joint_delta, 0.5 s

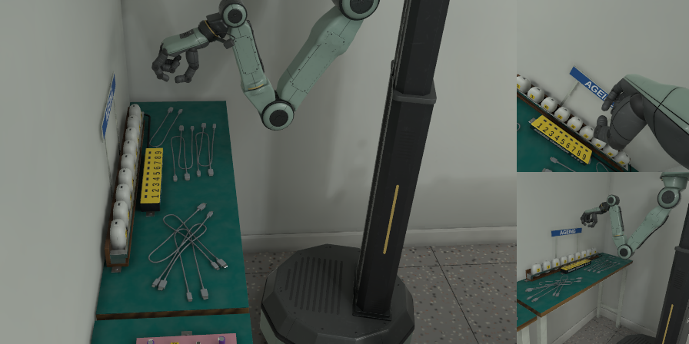R joints -20 25 138 0 -112 0, 562 196 340, 24 9 -97, 91 34 25, 4, tips 22 40 129, 24 73 131, 8 53 90, -14 48 80. Torso joints 653. Base. Camera 97 1732 1114, 11 -82 -56, -99 -16 4

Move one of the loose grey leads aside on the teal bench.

R488503500449488529499t500500500i500500500m500500500r500500500 B500500500
